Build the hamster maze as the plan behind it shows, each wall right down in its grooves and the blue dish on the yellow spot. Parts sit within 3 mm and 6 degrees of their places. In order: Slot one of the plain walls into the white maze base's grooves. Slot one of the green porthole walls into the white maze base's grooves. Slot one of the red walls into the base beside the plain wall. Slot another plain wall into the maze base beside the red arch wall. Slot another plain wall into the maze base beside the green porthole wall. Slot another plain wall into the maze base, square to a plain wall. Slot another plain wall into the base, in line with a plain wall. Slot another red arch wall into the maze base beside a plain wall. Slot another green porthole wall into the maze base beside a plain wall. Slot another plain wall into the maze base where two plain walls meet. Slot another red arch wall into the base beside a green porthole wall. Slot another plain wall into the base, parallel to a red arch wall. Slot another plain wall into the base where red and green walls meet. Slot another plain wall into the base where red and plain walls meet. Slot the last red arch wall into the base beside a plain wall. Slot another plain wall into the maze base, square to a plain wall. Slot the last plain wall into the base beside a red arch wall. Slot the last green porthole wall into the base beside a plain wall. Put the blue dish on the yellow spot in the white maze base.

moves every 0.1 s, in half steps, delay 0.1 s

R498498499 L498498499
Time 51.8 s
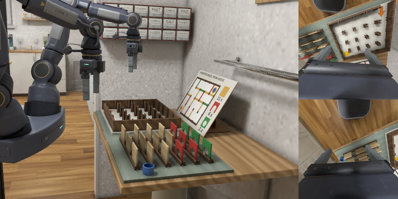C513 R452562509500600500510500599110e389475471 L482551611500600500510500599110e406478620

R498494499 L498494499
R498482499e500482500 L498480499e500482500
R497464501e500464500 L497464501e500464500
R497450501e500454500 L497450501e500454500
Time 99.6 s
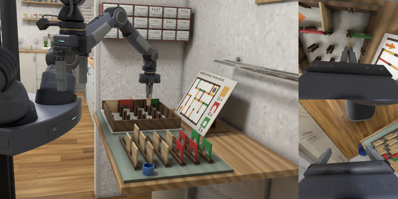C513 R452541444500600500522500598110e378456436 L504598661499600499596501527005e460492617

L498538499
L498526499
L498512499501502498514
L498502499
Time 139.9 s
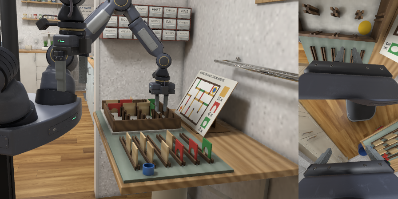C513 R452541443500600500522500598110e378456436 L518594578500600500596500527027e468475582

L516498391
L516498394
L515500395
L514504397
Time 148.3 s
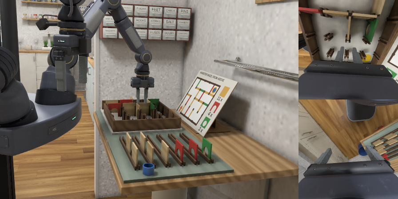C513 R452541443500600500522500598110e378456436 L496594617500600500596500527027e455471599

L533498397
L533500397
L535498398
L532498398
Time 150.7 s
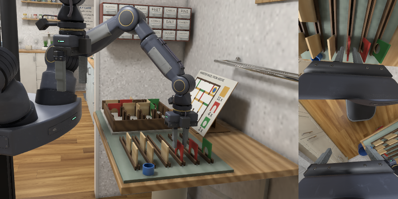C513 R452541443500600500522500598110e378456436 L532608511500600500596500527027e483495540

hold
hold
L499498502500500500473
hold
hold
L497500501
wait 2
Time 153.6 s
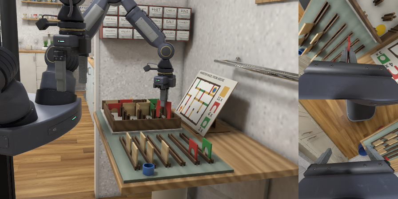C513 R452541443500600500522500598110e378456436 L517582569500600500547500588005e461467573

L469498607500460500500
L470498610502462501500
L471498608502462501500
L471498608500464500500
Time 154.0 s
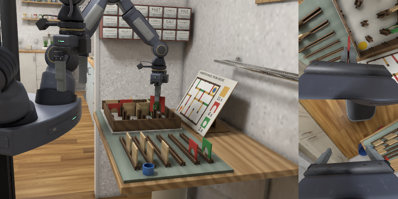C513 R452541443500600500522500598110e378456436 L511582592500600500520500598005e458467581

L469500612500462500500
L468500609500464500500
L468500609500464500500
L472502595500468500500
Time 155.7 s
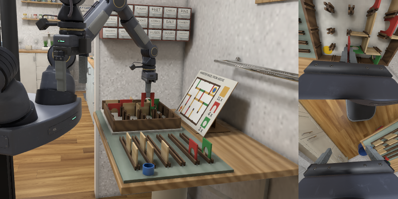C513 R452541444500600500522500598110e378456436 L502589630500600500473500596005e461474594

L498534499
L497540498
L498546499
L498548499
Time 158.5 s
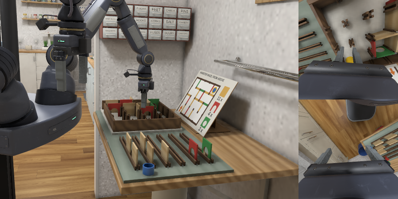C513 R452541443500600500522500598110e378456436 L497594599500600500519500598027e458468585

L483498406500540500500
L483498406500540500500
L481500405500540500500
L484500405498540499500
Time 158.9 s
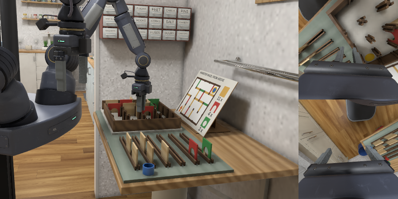C513 R452541443500600500522500598110e378456436 L493594577500600500550500587027e458465577

L484498405498540499500
L485498408500538500500
L481498405500538500500
L483498406500538500500
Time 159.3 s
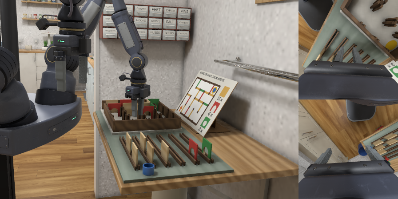C513 R452541443500600500522500598110e378456436 L490594557500600500572500569027e458464567

L483498406499538502500
L483500406499538502500
L483506406498536499500
L485514412498536499500
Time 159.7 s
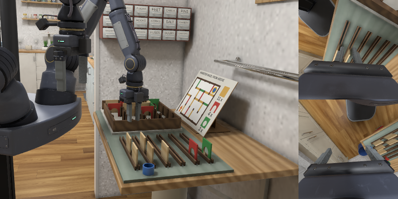C513 R452541443500600500522500598110e378456436 L487594539500600500587500549027e459465557

L489528428500534500500
L489542447500532500500
L493552473498520499500
L496552491
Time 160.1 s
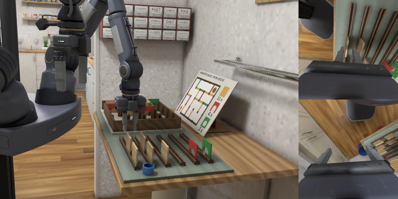C513 R452541443500600500522500598110e378456436 L484601526500600501596500527027e464471546

L499538502
L498522503
L499508502
L499500502500500500500
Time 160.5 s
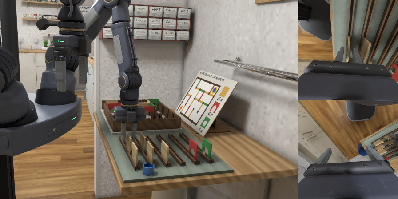C513 R452541443500600500522500598110e378456436 L484608525500600500596500527027e468475543

hold
hold
L499498502500500500473
hold
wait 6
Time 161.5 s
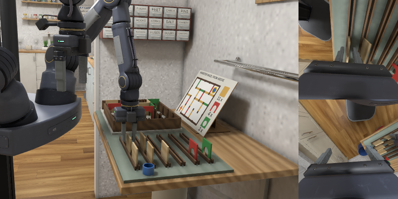C513 R452541443500600500522500598110e378456436 L484608525500600500596500527027e468475543

hold
hold
hold
hold
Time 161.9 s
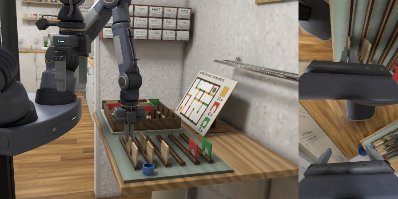C513 R452541443500600500522500598110e378456436 L484608525500600500596500527005e468475543

L497498501
L497484501
L499466502500498500500
L497438505500488500500
L496418511500474500500
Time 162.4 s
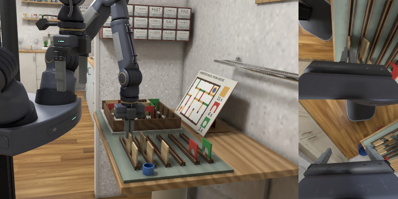C513 R452541443500600500522500598110e378456436 L484601526500600500595500530005e463470547

L492412530500466500500
L488418548500462500500
L483438569500462500500
L479460583500462500500
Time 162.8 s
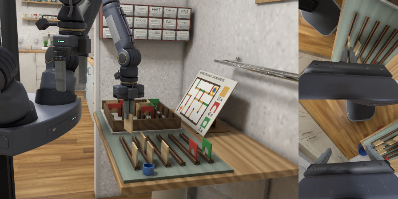C513 R451541443500600500522500598110e378456436 L482585535500600500584500554005e450459560

L476478595500460500500
L476492595502460501500
L476498600502460501500
L475500597500460500500
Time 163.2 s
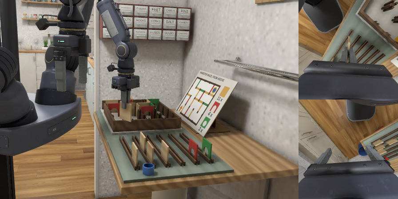C513 R452541443500600500522500598110e378456436 L478582555500600500565500576005e441456572

L475500597500460500500
L474500599500460500500
L475500597502460501500
L474500599502460501500
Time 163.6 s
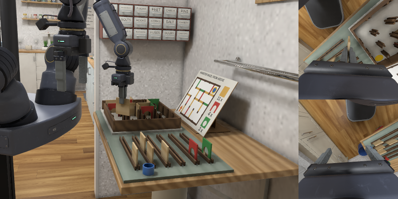C513 R452541443500600500522500598110e378456436 L473582575500600499540501592005e434456582

L477500598502462501500
L477498598501460498500
L475498597501460498500
L475500597502460501500
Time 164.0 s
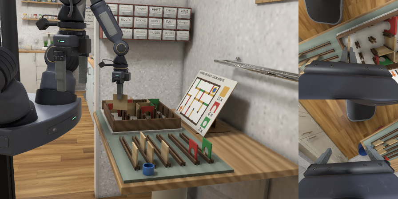C513 R452541443500600500522500598110e378456436 L467582598501600499508501600005e429456588

L475502597502460501500
L477502593502462501500
L479504578500462500500
L484508558500464500500
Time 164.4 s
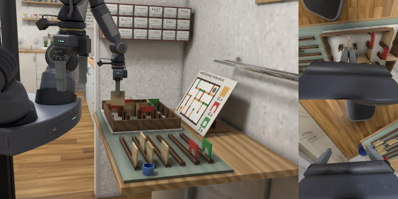C513 R452541443500600500522500598110e378456436 L464583615500600499483501599005e432457590

L492514533500476500500
L497514510
L500510500
L499506497
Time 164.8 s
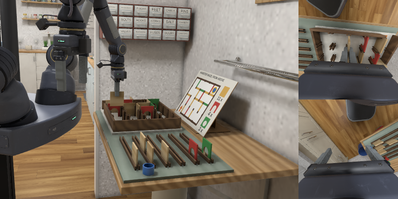C513 R452541443500600500522500598110e378456436 L463586619500600499473501596005e436459591

L498502499
hold
hold
L498502499
L500508500
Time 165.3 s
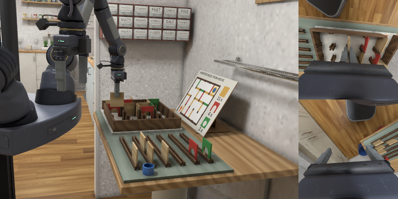C513 R452541443500600500522500598110e378456436 L463587619500600499473501596005e437459591

L499516502
L497524501
L498530499
L498536499
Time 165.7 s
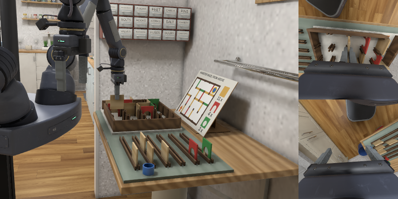C513 R452541443500600500522500598110e378456436 L463591619500600499473501596005e442462593

L498540499
L498546499
L498546499
L497540501
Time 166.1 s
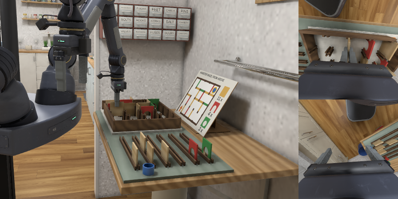C513 R452541443500600500522500598110e378456436 L463601619500600499473501596005e450468598

L499530502
L498516499
L498506499502500501514
hold
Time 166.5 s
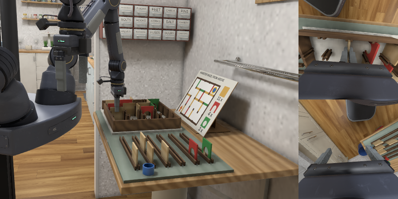C513 R452541444500600500522500598110e378456436 L463605619500600500473500596005e453471601

L498500499500500500500
hold
hold
hold
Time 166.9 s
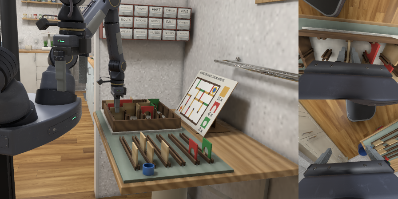C513 R452541444500600500522500598110e378456436 L463605619500600500473500596019e453471601

L498490499500500500508
L498476499
L500460496500504500500
L502450489501510498500
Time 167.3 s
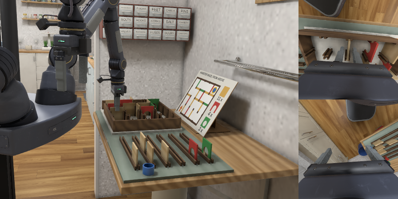C513 R452541444500600500522500598110e378456436 L463601619500600500474500597027e450468598

L510454471500518500500
L518468446500528500500
L526484429500534500500
L530494422500536500500
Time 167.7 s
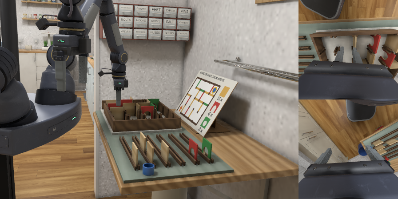C513 R452541443500600500522500598110e378456436 L467594609500600500492500600027e446462590

L530498422500536500500
L532500419500538500500
L530500418500538500500
L530500418498538499500
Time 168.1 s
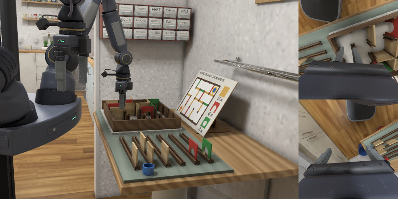C513 R452541443500600500522500598110e378456436 L474594590500600500523500597027e450462582

L530498422498538499500
L530498422498540499500
L529498420500540500500
L529498420500540500500
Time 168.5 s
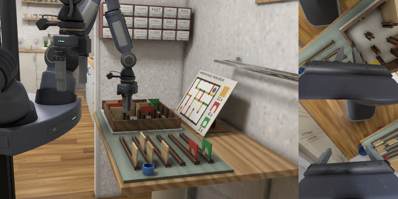C513 R452541443500600500522500598110e378456436 L480594575500600500546500589027e453462573

L531498421500540500500
L531498421498540499500
L530500422498538499500
L531498421498540499500
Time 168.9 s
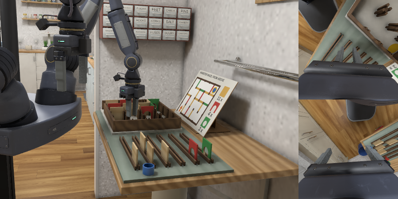C513 R452541443500600500522500598110e378456436 L486594558500600500570500572027e457463565

L531498421500538500500
L531498421500538500500
L530504422498536499500
L529508424498536499500
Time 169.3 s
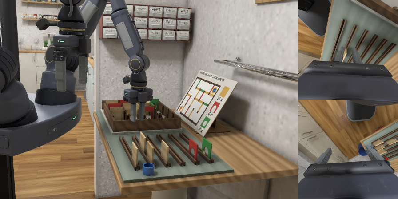C513 R452541443500600500522500598110e378456436 L493594541500600500587500549027e460466557

L526520432500534500500
L521536445500534500500
L512548463498526499500
L504552486498512499500
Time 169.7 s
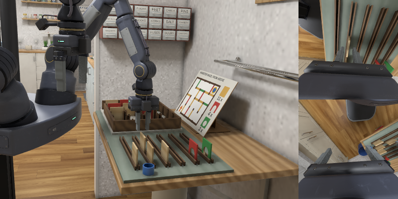C513 R452541443500600500522500598110e378456436 L498603529500600500596500527027e467473549

L499546497
L499530502
L499512502
L499504502
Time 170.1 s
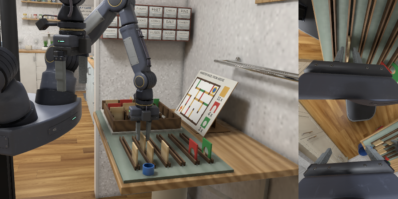C513 R452541443500600500522500598110e378456436 L498608529500600500596500527027e472478546

hold
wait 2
L497498501500500500473
hold
hold
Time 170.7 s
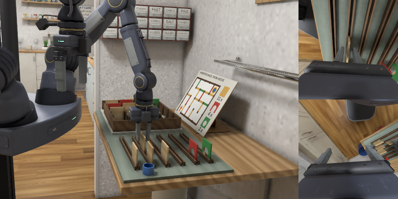C513 R452541443500600500522500598110e378456436 L498608529500600500596500527014e472478546

L499498502
hold
hold
L499490502
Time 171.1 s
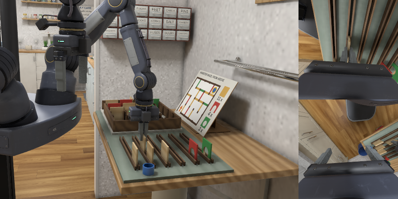C513 R452541443500600500522500598110e378456436 L498608529500600500596500527005e472478547

L499476502
L498450503
L500422507
L502408524
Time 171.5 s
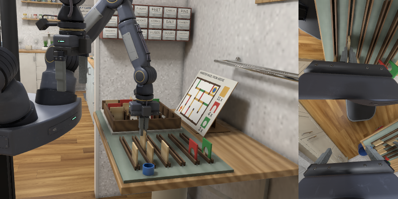C513 R452541443500600500522500598110e378456436 L498599530500600500596500527005e466471551

L507408548
L510428573
L514452594
L515476604
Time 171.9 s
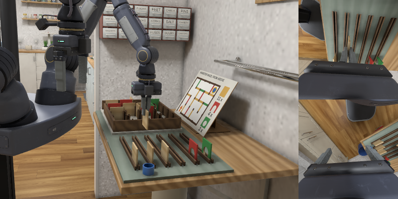C513 R452541443500600500522500598110e378456436 L500583543500600500596500527005e457463565

L516490607
L516498607
L517500610
L517500610
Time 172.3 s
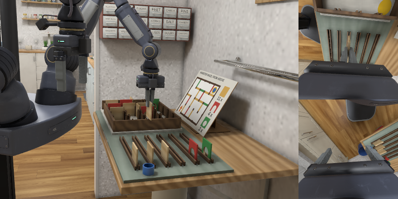C513 R452541443500600500522500598110e378456436 L504582566500600499596500527005e455464577

L516500607
L516498607
L517498610
L516498611
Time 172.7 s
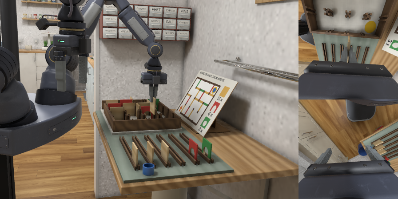C513 R452541443500600500522500598110e378456436 L508582589500600499596500527005e455466586

L515500609
L515500609
L515500604
L514502594
